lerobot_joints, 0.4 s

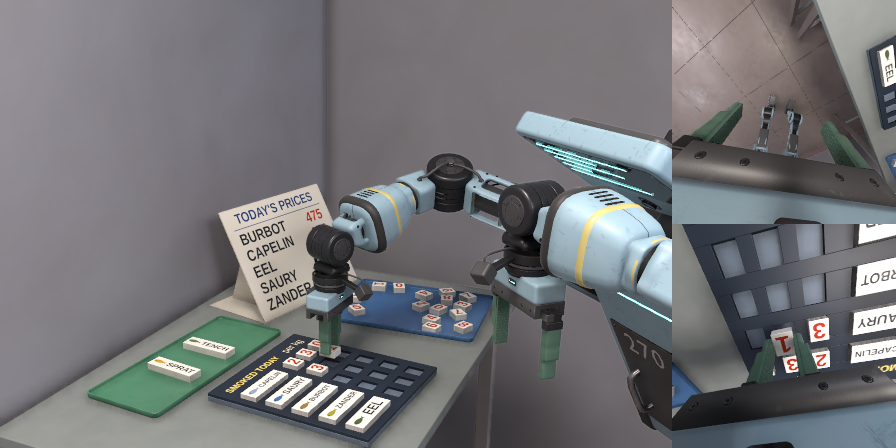R joints -32 123 45 86 108 -73 67, 538 -442 54, 0 0 -100, 73 69 0, 27. L joints 145 23 -89 102 -63 96 -100, 428 62 249, 0 0 -100, 0 -100 0, 110. Torso joints 393. Base. Camera 1025 956 741, -32 -90 -28, -94 33 0
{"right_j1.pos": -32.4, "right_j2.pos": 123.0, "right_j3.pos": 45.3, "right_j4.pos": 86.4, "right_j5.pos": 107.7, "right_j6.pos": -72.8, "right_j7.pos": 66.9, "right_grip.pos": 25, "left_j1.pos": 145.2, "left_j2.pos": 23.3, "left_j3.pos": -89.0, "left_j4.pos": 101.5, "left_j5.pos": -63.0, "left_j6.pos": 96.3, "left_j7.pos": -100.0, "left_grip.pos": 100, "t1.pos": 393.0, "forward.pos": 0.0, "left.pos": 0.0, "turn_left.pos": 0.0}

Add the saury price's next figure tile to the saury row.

{"right_j1.pos": -32.8, "right_j2.pos": 123.6, "right_j3.pos": 45.4, "right_j4.pos": 86.2, "right_j5.pos": 107.9, "right_j6.pos": -72.2, "right_j7.pos": 68.5, "right_grip.pos": 19, "left_j1.pos": 145.1, "left_j2.pos": 23.3, "left_j3.pos": -89.0, "left_j4.pos": 101.5, "left_j5.pos": -63.0, "left_j6.pos": 96.3, "left_j7.pos": -100.0, "left_grip.pos": 100, "t1.pos": 393.0, "forward.pos": 0.2, "left.pos": -0.1, "turn_left.pos": 0.0}
